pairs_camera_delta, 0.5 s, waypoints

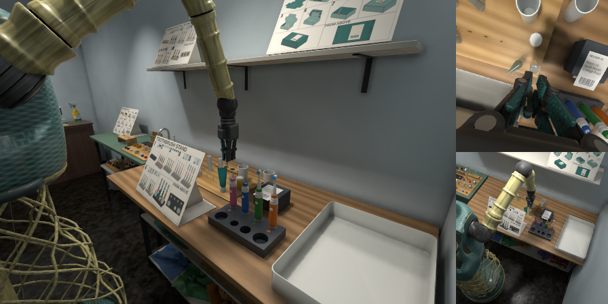R 4 19 960, 3 94 34, 70 22 -68, 11. Base. Camera 1335, -2 -95 -32

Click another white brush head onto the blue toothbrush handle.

position x=+50 y=+15 z=-132 rotation rx=-0.8 ry=-1.1 rz=+0.0 grip=-11 | base forward=+0 left=+0 turn_left=+0.0
